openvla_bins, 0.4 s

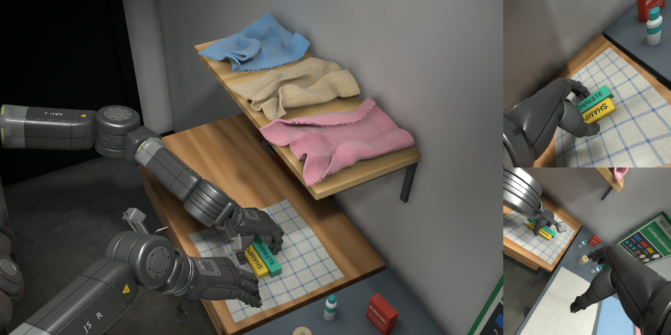R -60 223 913, 0 73 68, 89 -31 33, 96, tips 15 -12 123, 21 106 124, 4 106 125, -13 107 122, -28 104 102. L 15 190 1228, 0 74 67, -90 30 -32, 60, tips 15 -9 125, 24 -84 125, 6 -84 125, -10 -41 63, -22 -39 58. Base. Camera 1771, -1 -73 -68

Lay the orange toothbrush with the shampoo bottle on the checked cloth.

128 128 128 128 128 128 255 128 128 128 128 128 128 128 128 128 128 128 128 128 128 128 127 123 124 128 128 128 160 128 128 128 128 128 128 128 128 128 128 129 129 128 128 128 128 128 128
